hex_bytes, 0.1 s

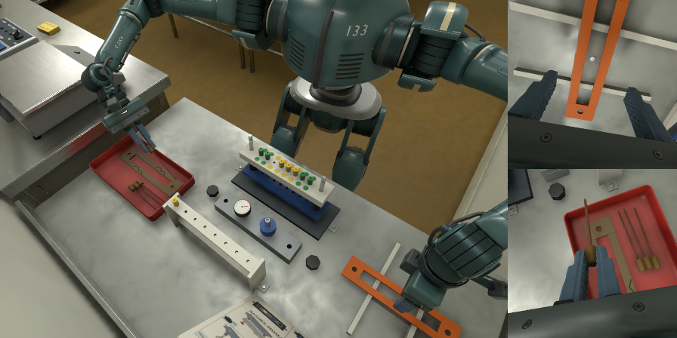R -328 605 528, 44 79 -44, -71 0 -70, 11. L 272 628 151, -2 100 0, -63 -1 -77, 79. Base. Camera 730, -5 81 59, 100 6 0

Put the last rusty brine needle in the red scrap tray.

74B822877803896811FF2800800800800800800488800800800
